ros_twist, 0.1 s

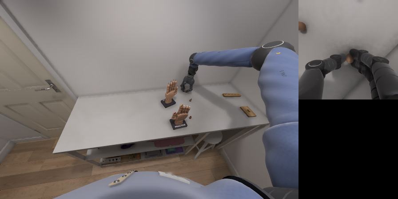R 936 -358 874, 0 0 -100, 74 68 0, 7, tips 0 -15 177, 15 12 178, -15 17 178. Base. Camera 138 -4 1608, 66 3 -75, 4 -100 0

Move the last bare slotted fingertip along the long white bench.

twist: {linear: {x: -0.003, y: -0.005, z: 0.057}, angular: {x: 0.00, y: 0.00, z: 0.22}}
gripper: {position: 0.000}
thumb: {thumb_x: 0.000, thumb_y: 0.000, thumb_z: 0.000}
index: {index_x: 0.000, index_y: 0.000, index_z: 0.000}
middle: {middle_x: 0.000, middle_y: 0.000, middle_z: 0.000}
cmd_vel: {linear: {x: 0.000, y: 0.000}, angular: {z: 0.00}}
